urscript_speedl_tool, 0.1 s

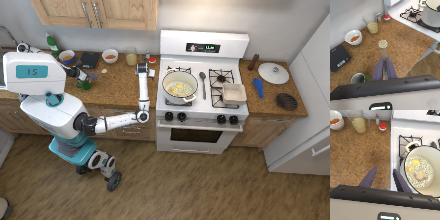R -101 1071 1004, 8 87 49, 99 0 -16, 60. L -512 1093 1032, 44 73 51, 76 0 -65, 13. Base. Camera 2216, 2 83 56, 100 -2 0

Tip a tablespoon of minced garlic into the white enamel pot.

speedl(in_tool([0.000, 0.000, 0.000, 0.00, 0.00, 0.00]), a=5) # right
rq_move(135) # right
speedl(in_tool([0.007, -0.031, -0.027, -0.06, -0.02, -0.03]), a=5) # left
rq_move(254) # left
set_base([0.000, 0.000, 0.00])
